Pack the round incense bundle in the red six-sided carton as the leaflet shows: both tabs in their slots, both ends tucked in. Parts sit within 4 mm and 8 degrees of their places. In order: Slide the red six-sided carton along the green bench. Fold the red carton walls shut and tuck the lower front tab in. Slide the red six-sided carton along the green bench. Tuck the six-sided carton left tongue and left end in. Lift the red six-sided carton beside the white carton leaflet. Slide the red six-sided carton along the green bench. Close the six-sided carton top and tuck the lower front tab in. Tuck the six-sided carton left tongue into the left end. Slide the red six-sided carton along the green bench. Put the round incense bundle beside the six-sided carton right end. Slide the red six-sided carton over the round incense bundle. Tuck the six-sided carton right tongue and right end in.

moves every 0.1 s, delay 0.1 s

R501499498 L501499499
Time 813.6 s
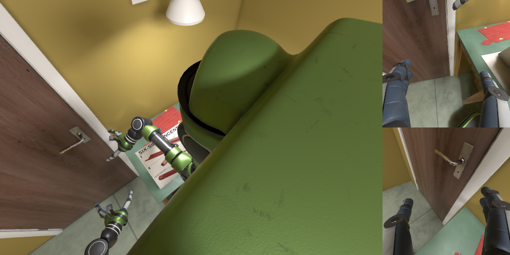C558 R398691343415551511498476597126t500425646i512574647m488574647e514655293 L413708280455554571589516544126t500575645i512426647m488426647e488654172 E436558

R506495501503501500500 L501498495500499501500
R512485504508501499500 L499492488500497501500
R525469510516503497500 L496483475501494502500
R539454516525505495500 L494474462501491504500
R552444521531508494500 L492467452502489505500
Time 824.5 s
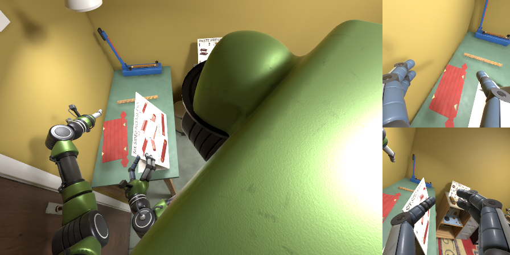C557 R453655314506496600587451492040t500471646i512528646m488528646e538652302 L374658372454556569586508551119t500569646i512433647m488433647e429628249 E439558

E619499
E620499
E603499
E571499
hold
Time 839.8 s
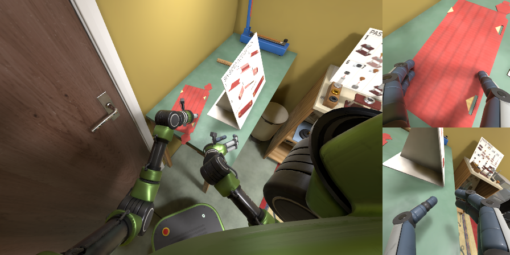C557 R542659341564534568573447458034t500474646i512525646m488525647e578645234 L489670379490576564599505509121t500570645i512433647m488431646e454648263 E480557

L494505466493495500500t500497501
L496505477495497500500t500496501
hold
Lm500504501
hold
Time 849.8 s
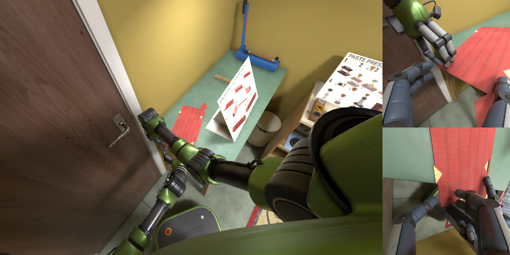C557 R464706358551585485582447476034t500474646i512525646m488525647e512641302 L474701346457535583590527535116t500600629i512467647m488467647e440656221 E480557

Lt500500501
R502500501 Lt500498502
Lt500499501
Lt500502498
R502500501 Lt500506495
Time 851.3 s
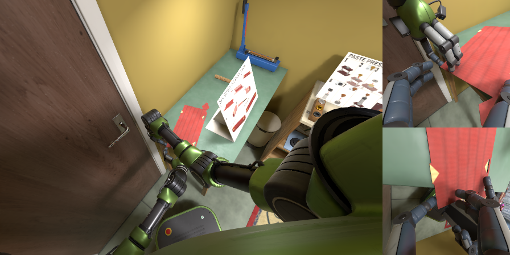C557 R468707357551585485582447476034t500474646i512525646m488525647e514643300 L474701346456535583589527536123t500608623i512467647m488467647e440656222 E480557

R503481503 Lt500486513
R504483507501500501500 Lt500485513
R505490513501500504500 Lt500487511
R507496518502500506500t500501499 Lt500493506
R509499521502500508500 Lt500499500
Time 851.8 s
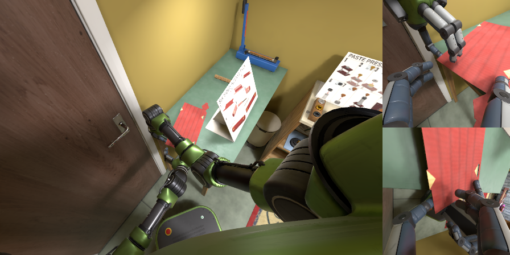C557 R470701360548586486583450476034t500473646i512525646m488525647e515643300 L475701346457535583590527535113t500598632i512467647m488467647e440656221 E480557

R508499519502500507500 Lt500508493
Lt500513488
hold
hold
R502500500t500501500
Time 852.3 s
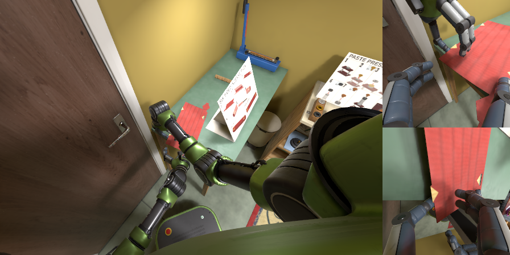C557 R472701366542590487586456475034t500474645i512525646m488525647e519644302 L474701346456535583589527536118t500602628i512467647m488467647e441656221 E480557

hold
hold
hold
hold
R502500500
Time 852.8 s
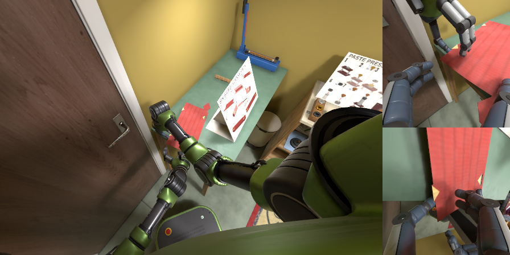C557 R472701366542590488586456475034t500474645i512525646m488525647e518644302 L474701346456535582589527536122t500606624i512467647m488467647e440656221 E480557

Lt500501499
Lt500497504
Lt500492508
Rt500501501 Lt500488511
Lt500486513
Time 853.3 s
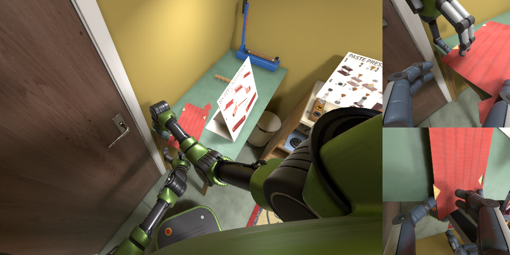C557 R472701366542590488586456475034t500474645i512525646m488525647e518644302 L474701346456535583589527536123t500607623i512467647m488467647e440656222 E480557

Lt500486513
R502495499500501500500t500501500 Lt500486512
R504489498500503500500 Lt500487511
R508480498500505499500t500501499 Lt500492507
R512473497500506499500 Lt500497503
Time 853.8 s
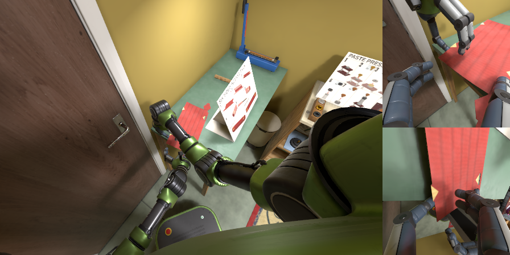C557 R473699366542590487586456473034t500473646i512525646m488525647e519644301 L475701346457535583590527535115t500599631i512467647m488467647e440656221 E480557

R516468497500505499500 Lt500503497
R519467497t500502499 Lt500509492
R522468497500502501500 Lt500511489
R524470496500501502500
R522476496t500503499
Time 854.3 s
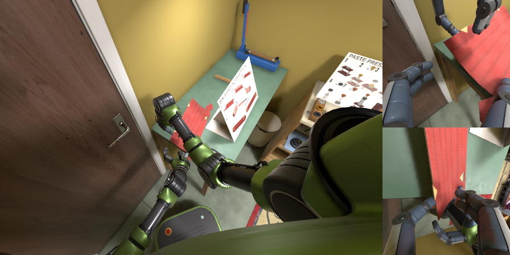C557 R480686364541590485584456469035t500473646i512525646m488525647e522646300 L474701346456535583589527536121t500605625i512467647m488467647e441656221 E480557

R518482497500500502500
R512490498 Lt500503497
Lt500501500
Lt500497503
Rt500503500 Lt500495505
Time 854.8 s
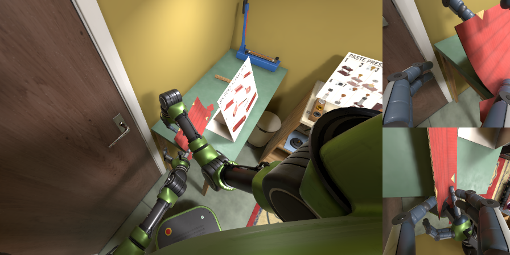C557 R485681363539591485585458468034t500473645i512525646m488525647e525647298 L474701346455535582589527536121t500606624i512467647m488467647e440656222 E480557

Lt500494506
Lt500493507
hold
Lt500496504
R502502501501500500500t500501500i500492500m500495500 Lt500498502
R504506503501501501500i500490500 Lt500501500
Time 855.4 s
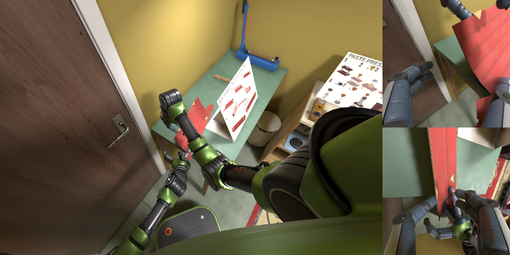C557 R485681363539591485585458469033t500474646i512525646m488525647e525647298 L474701346456535583589527535118t500602628i512467647m488467647e440656221 E480557

R507513505502502503500t500501500i500495500m500495500 Lt500502498
R511520508502503506500t500501500i500496500m500495500 Lt500503497
R514527507503503507500m500495500 Lt500504497
R516531505502502506500t500504498i500498499m500498499
R517532502502501504500t500513496i500492497m500494497 Lt500501499
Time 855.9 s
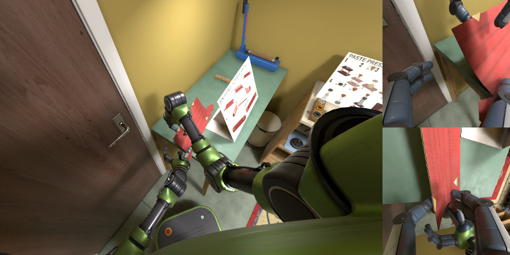C557 R488686366534593486586463465026t500473646i512516647m488517647e529649297 L474701346456535583589527536121t500605625i512467647m488467647e441656221 E480557

R518532502501501502500t500522491i500486494m500487494
R517528503t500526489i500483493m500483493 Lt500499502
R515522504t500519491m500488495 Lt500497503
R511515504t500512496i500491497m500493498 Lt500496504
R509511502t500507498i500495499m500499501 Lt500494506
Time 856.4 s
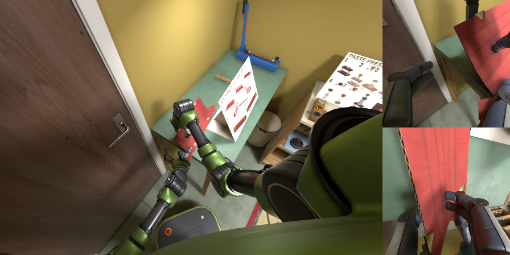C557 R493697367531594487587467463000t500489640i512505641m488504641e533651293 L474701346456535583589527536122t500606624i512467647m488467647e441656222 E480557

R507508501499500499500t500508498i500495499m500501502 Lt500492508
R506506500t500508498i500497501m500504503 Lt500490509
Rt500507498i500499501m500504502 Lt500489510
Rt500506499i500500501m500502501 Lt500489510
Rt500503499m500502500 Lt500488511
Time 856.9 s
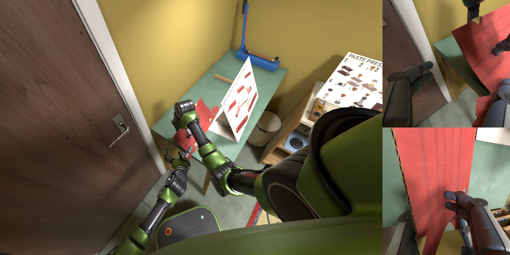C557 R494699368532594487587466464001t500487642i512505643m488505643e533650294 L475701346457535583590527535121t500605625i512467647m488467647e440656222 E480557

Rt500501500i500501501m500503501
Rt500499500i500502501m500504501 Lt500491508
Rt500499501i500503502m500504502 Lt500494506
Lt500496504
Rt500502500i500499500m500499500 L494510498t500497503
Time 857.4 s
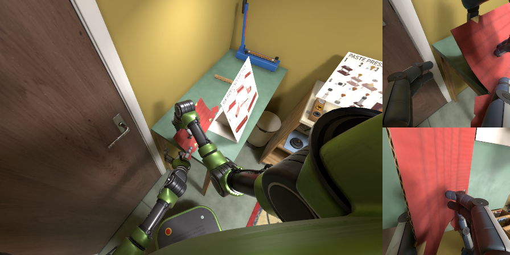C557 R494700368532594487587466464005t500486643i512507644m488509644e532650294 L475701346457535583590527535118t500602628i512467647m488467647e440656221 E480557

R501500499t500501500i500499500m500499500 L495506500496502510500t500498502
L497501502497506509500t500499501
R501498499t500499501m500501501 L499497504497510509500t500499501
R500498499t500498501i500501501 L501493505498511508500t500499501
R500497499t500498501m500502501 L502490505498512507500t500499500
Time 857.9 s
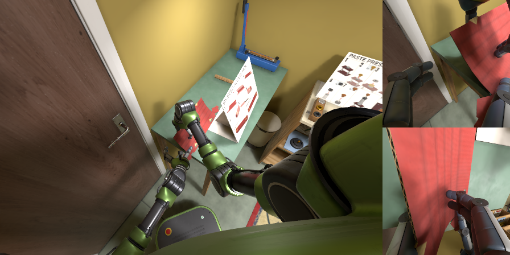C557 R495700368532594486587465464006t500486644i512508645m488510645e533650293 L475700346461535585591530530119t500604627i512467647m488467647e440655220 E480557

R500497499t500498501i500501501 L504488505499512505500t500501499
R499498498500499501500t500498501m500502501 L504489503t500502498
R498499498500497501500i500501500 L502492501500503502500
R495500497500495501500 L500497497500497501500
R493500497500493500500t500499500 L499499494500494500500
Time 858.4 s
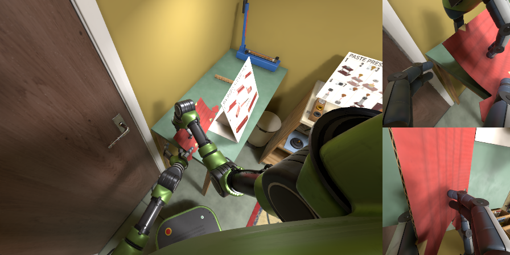C557 R494699368532594487587466465011t500483645i512511646m488512646e533650293 L476696348470535589592535517120t500604626i512467647m488467647e440655219 E480557

R491500496501492500500m500501500 L499499492500492500500t500500501
R490500496501491500500 L499499491500491500500
R490500496500491501500i500498500 L499499491500491500500
R490500496500491501500 L499498491501491500500
R491500496500491501500 L498499491500491500500
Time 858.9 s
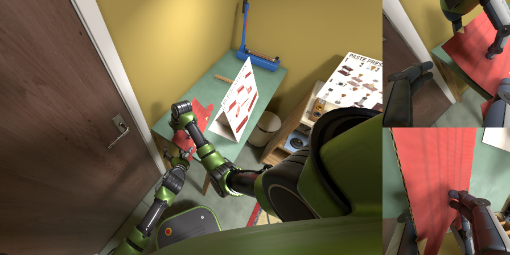C557 R491699366533594491590466474014t500482645i512513647m488513647e532650293 L475696346461535585590535527120t500604626i512467647m488467647e439655219 E480557

R491500496500491500500 L498499492501491500500
R492500496500492500500 L499499493500492500500
R494500497500494500500 L499499494501494500500
hold
hold
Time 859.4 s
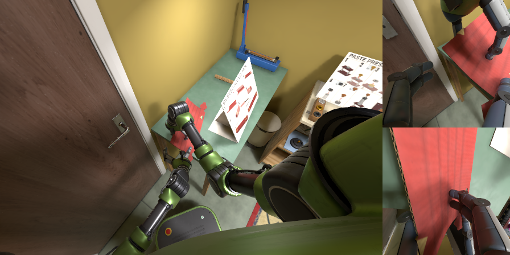C557 R488699365534594495593465485014t500482645i512513647m488513647e530650293 L474696343451534580586535537120t500604626i512467647m488467647e439655220 E480557

hold
hold
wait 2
R499499499
R498499498
hold
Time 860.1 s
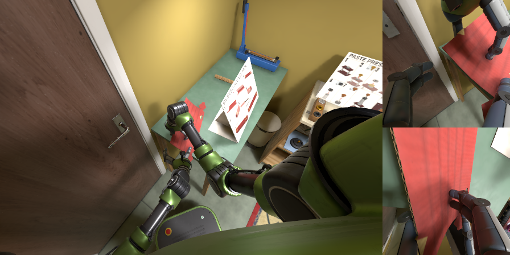C557 R487699365534594495593465486014t500482645i512513647m488513647e530650293 L474696342450534580585535538120t500604626i512467647m488467647e439655220 E480557

hold
hold
L504503499500499500500
L507508498500498500500
L507512498
L504513498
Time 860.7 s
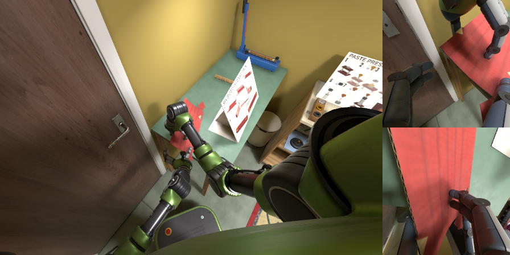C557 R487699365534594495593465486014t500482645i512513647m488513647e530650293 L475697342449534579585535539120t500604626i512467647m488467647e440656221 E480557

L502513499
L500516498499500501500t500500501
Rt500502500i500504500m500502500 L499518499t500499501
Rt500503500i500504500 L498520499
L498519499t500502499
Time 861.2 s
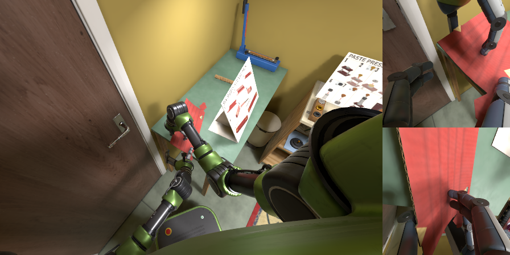C557 R487699365534594495593465486013t500482645i512511647m488513647e530650294 L477700343451534580586530540117t500601629i512467647m488467647e441656223 E480557

Lt500504496
Rt500501501 Lt500507493
Lt500509491
L498514499t500510490
hold
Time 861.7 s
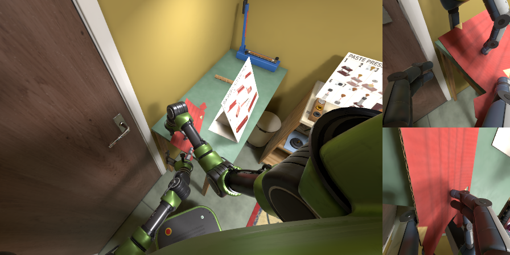C557 R487699366534594495593465486013t500484646i512515647m488515647e530650294 L477701343453535581588525540117t500601629i512467647m488467647e440656223 E480557

Lt500507493
Lt500502498
Rt500500499 Lt500499501
Lt500497504
R502500501 Lt500495505
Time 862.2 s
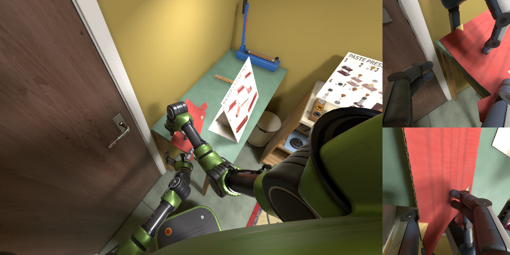C557 R487699366534594495593465486013t500485646i512515647m488515647e530650294 L477702343452535581588526540121t500606625i512467647m488467647e441656223 E480557

Lt500493507
R502500501
hold
Rt500499500 Lt500497503
R501500501 Lt500499501
Lt500501500
R503499501500501501500 Lt500502499
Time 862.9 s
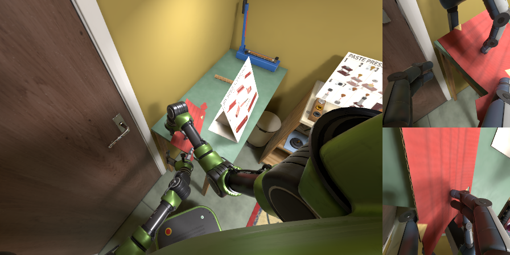C557 R487699366534594495593465486015t500483645i512515647m488515647e530650294 L477702343453535581588526539119t500603627i512467647m488467647e440656223 E480557

R506497500500503501500t500501500 Lt500502498
R511494499500505502500 Lt500503498
R517491499500508503500
R521490499501508506500
R523492499502506511500 Lt500500499
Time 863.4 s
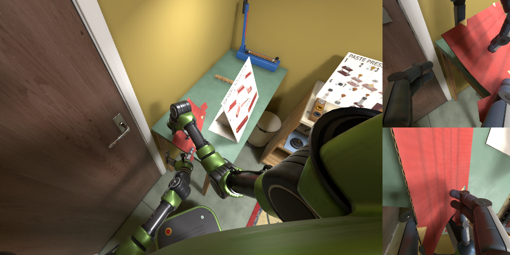C557 R490696365532595493593468481015t500483646i512515647m488515647e532651293 L477702343453535581588526540121t500606625i512467647m488467647e441656223 E480557

R522495498503503515500t500502500 Lt500499502
R520498498504501517500t500504499 Lt500496504
R517500498505500517500 Lt500490510
R515501498505500517500t500506499 Lt500487512
R513501499504500515500t500506498 Lt500486513
